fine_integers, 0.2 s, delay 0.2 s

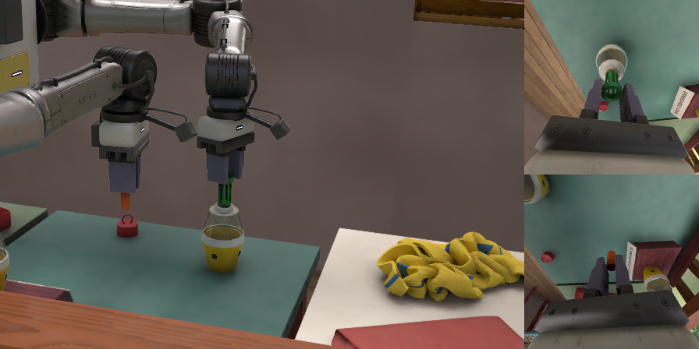R 411 -189 206, 0 0 -100, 13 -99 0, 14. L 522 -12 179, 0 0 -100, -38 -93 0, 30. Base. Camera 866 -1263 616, -21 93 -32, 97 23 5
41063,-18932,20596,31330,2103,-63,1413,52179,-1231,17934,30817,-6033,71,3007,0,0,0

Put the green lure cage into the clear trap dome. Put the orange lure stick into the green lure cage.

41069,-18937,20603,31329,2104,-62,1194,52097,-1237,15602,30812,-6026,64,2731,6,2,0
